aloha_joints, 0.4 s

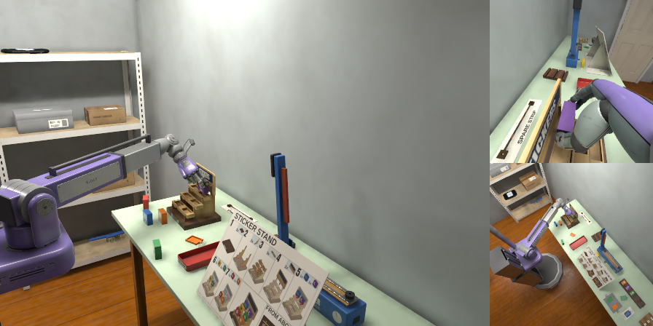R joints -24 93 185 -47 -94 136, 745 137 181, 51 -12 -85, -24 -97 0, 51, tips 15 12 123, 24 77 123, 7 79 123, -8 29 64, -17 31 56. Torso joints 616. Base. Camera -38 -1244 797, 56 76 -31, 81 -59 1
[-0.420, 1.615, 0.185, -0.818, -1.640, 2.373, 0.55, 0.015, 0.012, 0.123, 0.024, 0.077, 0.123, 0.007, 0.079, 0.123, -0.008, 0.029, 0.064, -0.017, 0.031, 0.056, 0.616, 0.000, 0.000, 0.000]

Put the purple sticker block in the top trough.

[-0.414, 1.606, 0.179, -0.804, -1.609, 2.385, 0.39, 0.018, 0.044, 0.114, 0.022, 0.058, 0.120, 0.006, 0.065, 0.119, -0.008, 0.029, 0.063, -0.016, 0.031, 0.057, 0.616, 0.000, 0.000, 0.000]
